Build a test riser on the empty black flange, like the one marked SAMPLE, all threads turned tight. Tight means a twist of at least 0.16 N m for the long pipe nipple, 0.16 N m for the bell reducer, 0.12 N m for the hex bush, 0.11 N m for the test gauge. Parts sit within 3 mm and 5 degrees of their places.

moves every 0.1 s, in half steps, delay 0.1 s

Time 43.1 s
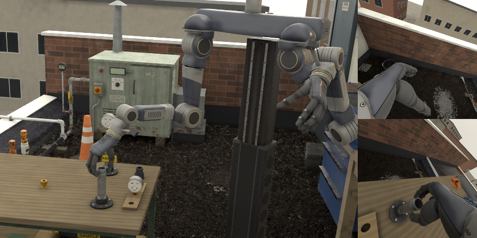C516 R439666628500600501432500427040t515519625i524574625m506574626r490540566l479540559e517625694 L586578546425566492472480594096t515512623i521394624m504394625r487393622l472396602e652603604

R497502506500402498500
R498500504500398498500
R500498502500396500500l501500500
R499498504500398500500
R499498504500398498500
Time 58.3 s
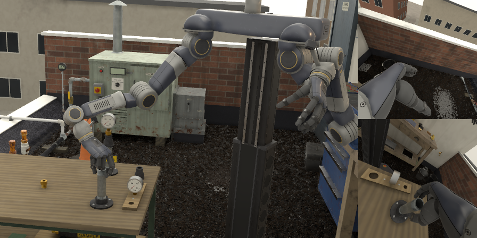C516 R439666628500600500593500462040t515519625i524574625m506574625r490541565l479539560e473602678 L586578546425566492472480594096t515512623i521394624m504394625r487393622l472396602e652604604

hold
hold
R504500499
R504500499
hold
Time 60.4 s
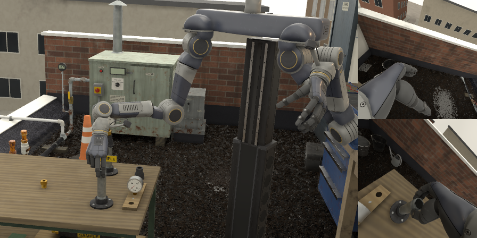C516 R439667628501600501483501401025t514527624i524567625m506567625r491541558l479540553e506623692 L586578546425566492472480594096t515512623i521394624m504394625r487393622l472396602e652603604

R502498500500600502500t502516495m500492497
R502498500500594502500t502515496i499493498r499501499l500501499
R502498500500590502500m499493497l500501499e539504497
R500498500500588500500r499501499e524500485
R500498500500588500500r500501499e509498475
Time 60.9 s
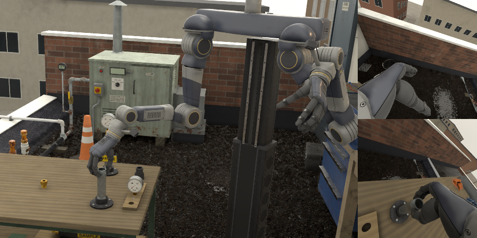C516 R439667628501600499413501451025t514527624i524567625m506568625r490542556l478542551e520625693 L586578546425566492472480594096t515512623i521394624m504394625r487393622l472396602e652603604

R500498500502590500500
R500498500502596500500t503516496i499492498m500492498
R500500500500602500500
R500498502500604500500e468480417
R500498502500606500500
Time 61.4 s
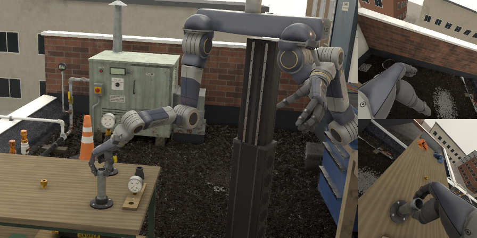C516 R439667628500600499408501539025t515527624i524567625m506567625r490543556l478542551e514622678 L586578546425566492472480594096t515512623i521394624m504394625r487393622l472396602e652603604

R500500502500606500500
R500498502500604500500
R500498502500604498500t501515496i499493498m500493497
R500498502500600498500
R502498502500580500500t501514497m500494498
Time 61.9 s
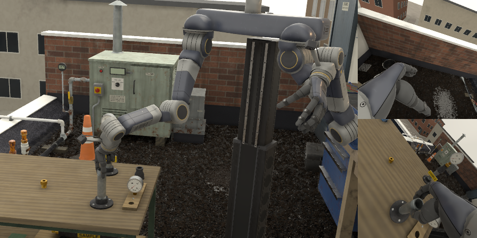C516 R439667627500600500482500598025t515527624i524567625m506567625r490543556l478542551e501608654 L586578545425566492472480594096t515512623i521394624m504394625r487393622l472396602e652604604

R501498504500556500500m500493498
R503498504500528500500t502514496
R504498502500508500500
hold
hold
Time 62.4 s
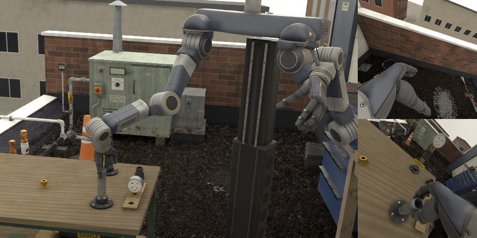C516 R439667627500600500508500600025t515527624i524567625m506567625r490543556l478542551e495602650 L586578546425566492472480594096t515512623i521394624m504394625r487393622l472396602e652604604

R501498504t501510498i499495499m500495498
R501498504500498500500t500503500i500499500m500499500
R502498502500492500500t500499500i500501500m500501500
R502498502498484500500t500498500i500503500m500503500
R502498502498462500500t500497500i500503500m500504500
R499500504500440500500t500495500i500504500m500504500
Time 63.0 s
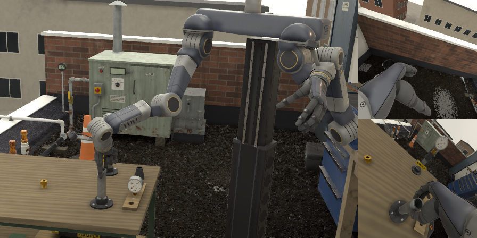C516 R439667627500600499492501600031t515524625i525570625m506570625r490543556l478542551e499606652 L586578546425566492472480594096t515512623i521394624m504394625r487393622l472396602e652604604

R501500504500420500500t500495500i500504500m500504500r500499502l500500503
R500500502500404502500i499503500r500498506l501498505
R500500502500398502500r500499505l501497505
R502500502500398500500r500497504l501498504
R502498502500398500500r500498503l500500503
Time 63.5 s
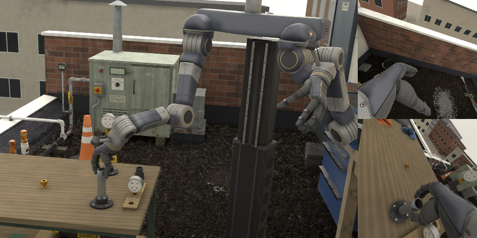C516 R439667628500600500419500558040t515519625i524574625m507574625r490541561l479539556e512620673 L587578546425566492472480594096t515512623i521394624m504394625r487393622l472396602e652603604

R500498502500398500500r500499503l500500502
R499500504500400500500r500500502l500500502
R499500504498402500500
R498498502498408502500r500501501
R498498504498412502500r500501501e502504531
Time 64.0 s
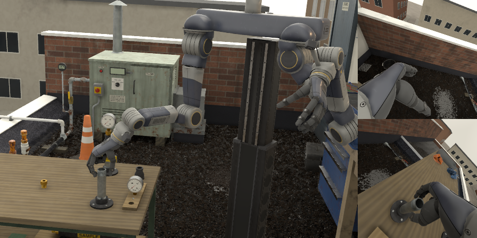C516 R440667627500600500405500469040t515519625i524574625m507574625r490539565l478539559e520625690 L586578546425566492472480594096t515512623i521394624m504394625r487393622l472396602e652603604

R498500504500414500500r500501501e487502523
R498500504500416500500e474498513
R498500504500414500500r500500501
R499502506500406500500e442492499
R499500504500400500500
